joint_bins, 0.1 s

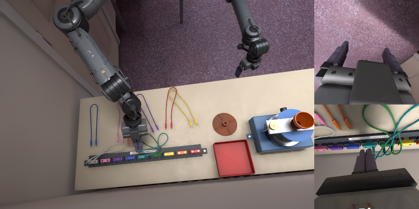R joints 71 72 -85 86 -41 -27 109, 609 -559 847, 59 -26 -76, 31 95 -9, 6. L joints 5 -1 -17 89 6 -94 12, 444 130 629, 0 0 -100, 0 -100 0, 94. Torso joints 339. Base. Camera 791 -454 1638, -37 5 -93, 43 89 -12

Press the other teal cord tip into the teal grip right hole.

127 125 129 121 128 131 133 0 128 128 128 128 128 128 128 255 128 128 128 128
